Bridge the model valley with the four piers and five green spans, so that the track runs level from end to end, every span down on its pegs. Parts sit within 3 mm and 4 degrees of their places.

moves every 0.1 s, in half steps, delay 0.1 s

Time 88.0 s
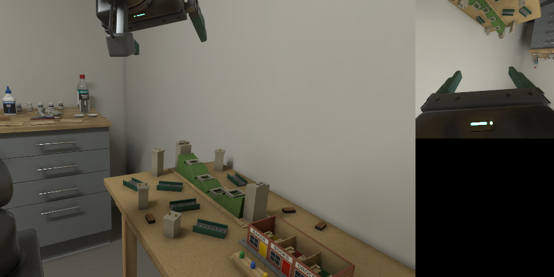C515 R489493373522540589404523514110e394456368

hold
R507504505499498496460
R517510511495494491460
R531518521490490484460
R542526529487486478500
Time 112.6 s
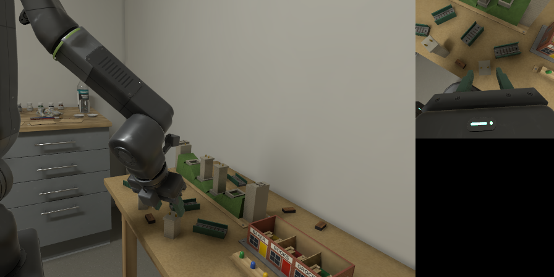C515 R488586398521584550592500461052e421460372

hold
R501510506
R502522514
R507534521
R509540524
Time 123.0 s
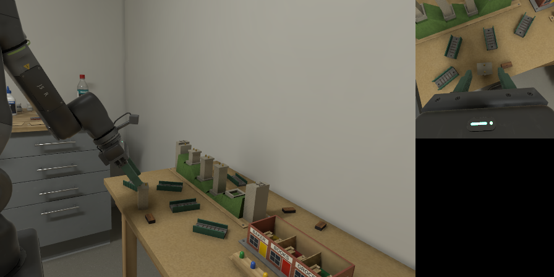C515 R461584432552584516530500405060e403458383

R523540507
R518534505502502500500
R512522502502500500460
R506510501500500500460
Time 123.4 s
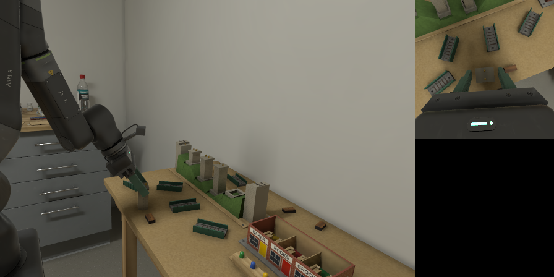C515 R465591433552584516529500404060e412460391

R502504500500500500460
hold
R500500498500500500460
R500500500500500500490
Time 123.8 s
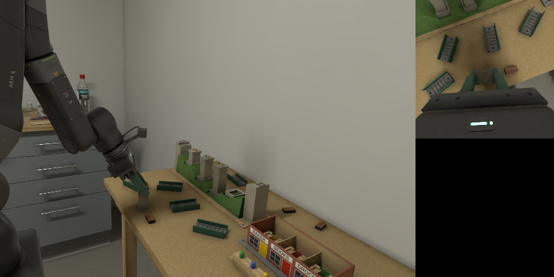C515 R466592434552584516530500404039e415461392

R500500500500500500490
R498500500500500500490
hold
hold
R500500498
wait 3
R503488496
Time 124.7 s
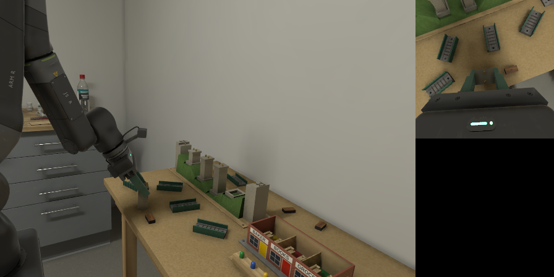C515 R466592434552584516530500404039e415461392

R507474493
R526466488500508500500
R547466485500518500500
R560472491500528498500
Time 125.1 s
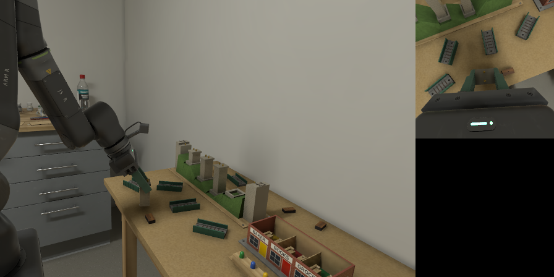C515 R469588432552584515527500404039e411460389

R567478498498534498500
R570484506498538500500
R567486510500538500500
R565488512500538500500
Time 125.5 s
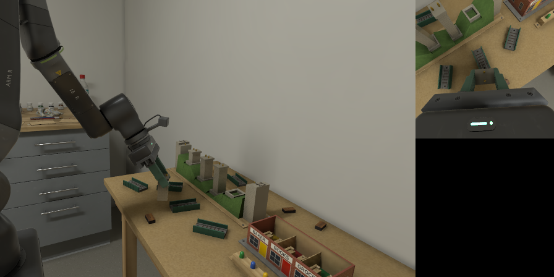C515 R483583431554584502504500400039e413461392

R565488510500538500500
R565488510498538498500
R565488512498538498500
R563488511500536498500
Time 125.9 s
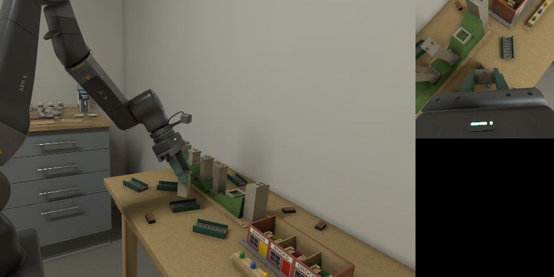C515 R497580434552584486475500403039e420465401

R563488511500536500500
R561488511500536500500
R561488511500536498500
R561488509500538498500
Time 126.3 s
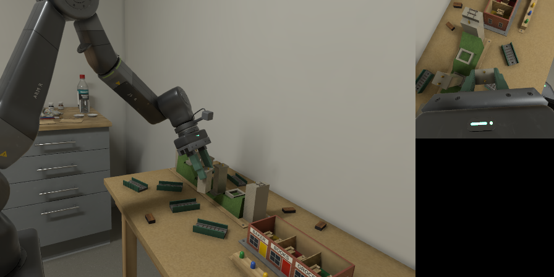C515 R511578437546584472449500414039e430471409

R561488509500536500500
R559490511500534500500
R553492510498532498500
R543494508498528498500
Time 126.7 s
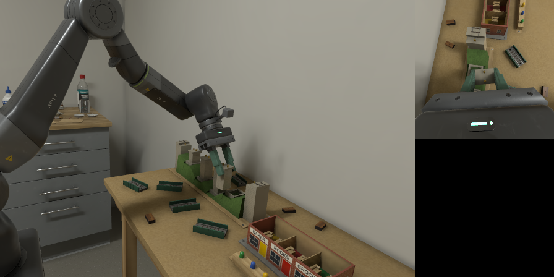C515 R525576439537584461427500432039e440479416

R532498505500520500500
R518504503500512500500
R508510501
R502508500
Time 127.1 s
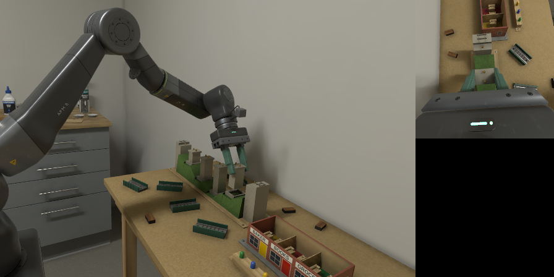C515 R533576441530584455417499444039e448487421

hold
R498500498
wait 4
R496498497
hold
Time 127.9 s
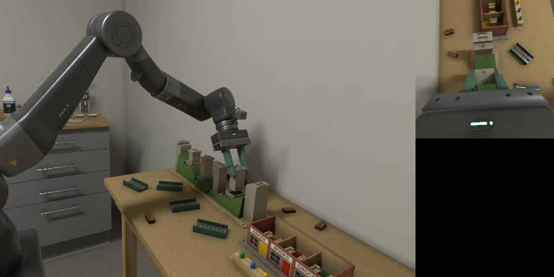C515 R533578441530584454417500444039e448487421

hold
hold
R498506498502502498500
R498516498
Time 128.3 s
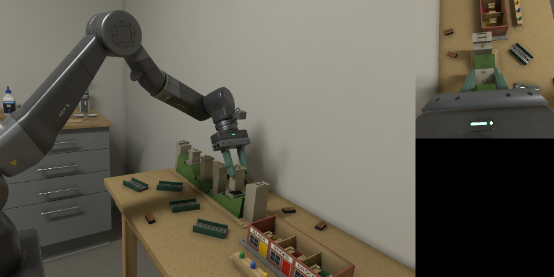C515 R533578441530584455417500445039e448487421

R498520498
R498520498
R498516498
R498514498
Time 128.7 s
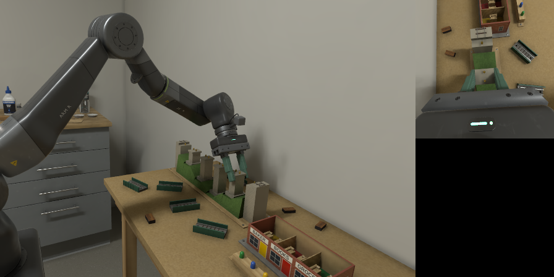C515 R533582441530584455416501445039e449488422

hold
hold
R498502498500500500519
hold
hold
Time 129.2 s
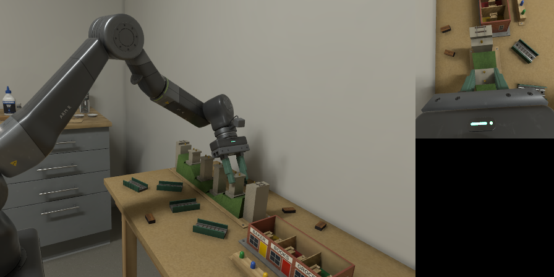C515 R533583441531584455416501445039e449489422

R498498498
R498482500
R496466499
R490446502500496500500
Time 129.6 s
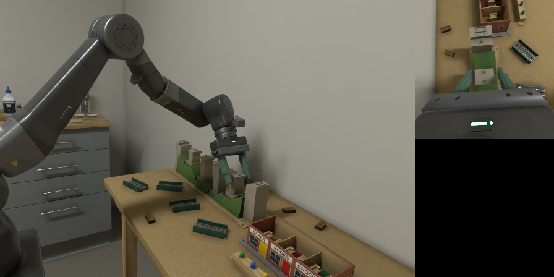C515 R533582441531584455416501445058e449488422

R477434507498490500500
R455444516498482500500
R434468523498472498500
R423492527496466497500
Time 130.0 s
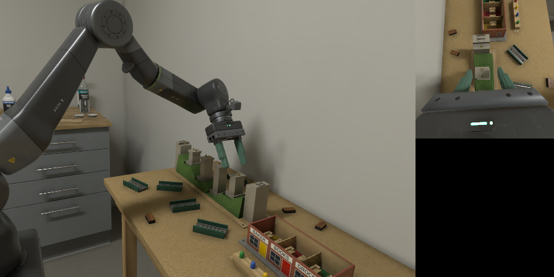C515 R528570443534584457421501439058e442481419

R417510530496464497500
R414522532496464497500
R414526532497464495500
R414528532499464496500
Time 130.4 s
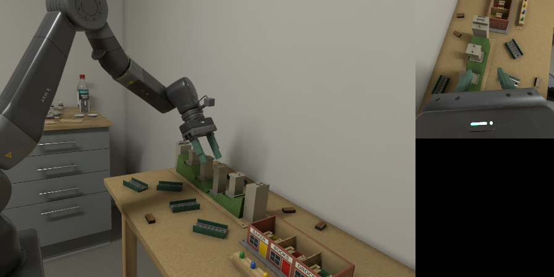C515 R510572450547581466440500420058e428474416

R414530532498464498500
R414530534498464498500
R414530534499464496500
R416532532499464496500
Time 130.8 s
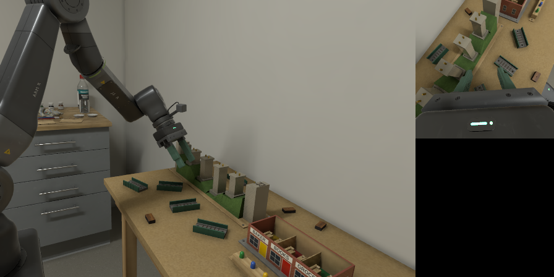C515 R491578458557579479465500406058e418470416

R423536531501466496500
R437542527500470498500
R456544522500474498500
R484538512500484500500
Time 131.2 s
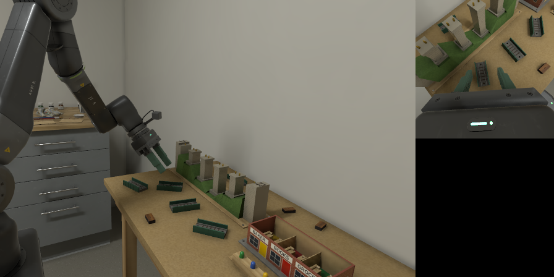C515 R474587465564577494490500401058e411470419

R506532503500494500500
R510520499
R506508499
hold
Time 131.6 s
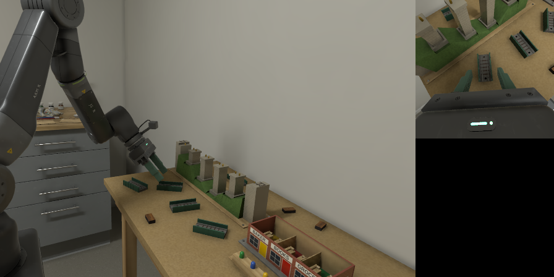C515 R473594467565576498497500400058e413473423

hold
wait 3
R501498496
hold
R500498498
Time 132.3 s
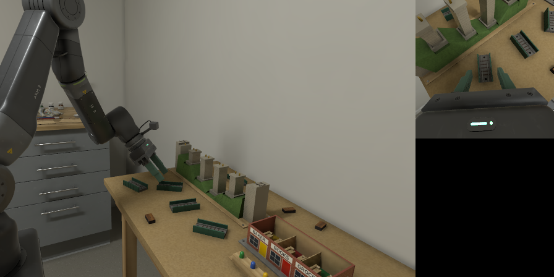C515 R473594467564576498497500400058e414473423

hold
hold
R506508499
R512516498
R521526497
